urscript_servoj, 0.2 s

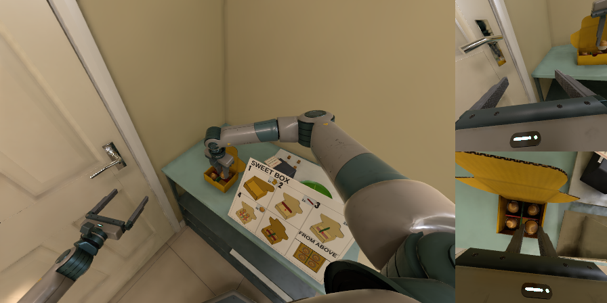R joints 77 29 -98 92 -111 81 124, 640 -172 100, 10 -14 -98, -83 -56 0, 34. L joints 4 47 -33 109 -19 -10 -126, 625 240 131, 87 -46 -18, -48 -87 -11, 128. Torso joints 805. Base. Camera 134 -25 755, 69 -23 -69, -32 -95 0
servoj([1.3385, 0.5076, -1.7181, 1.6130, -1.9458, 1.4132, 2.1598]) # right
rq_move(187) # right
servoj([0.0642, 0.8128, -0.5722, 1.9076, -0.3337, -0.1728, -2.1998]) # left
rq_move(0) # left
set_torso([0.805])
set_base([0.000, 0.000, 0.0000])

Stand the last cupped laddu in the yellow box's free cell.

servoj([1.3158, 0.4986, -1.7257, 1.5936, -1.9644, 1.3942, 2.1597]) # right
rq_move(190) # right
set_base([0.000, 0.000, -0.0001])
